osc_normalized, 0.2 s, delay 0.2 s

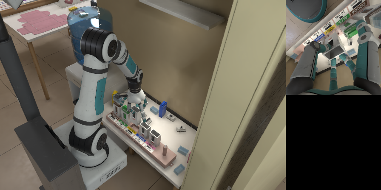R 445 156 200, 6 -1 -100, 100 6 6, 34, tips 0 -24 146, 89 -29 145, 15 21 147, -14 21 146, -90 -29 145. Base. Camera -191 -551 1185, 51 53 -68, 74 -68 3

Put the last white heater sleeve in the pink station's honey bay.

[-0.003, -0.001, -0.051, 0.000, 0.000, 0.000, 0.75, 0.000, 0.000, 0.000, 0.000, 0.000, 0.000, 0.000, 0.000, 0.000, 0.000, 0.000, 0.000, 0.000, 0.000, 0.000, 0.000, 0.000, 0.000]
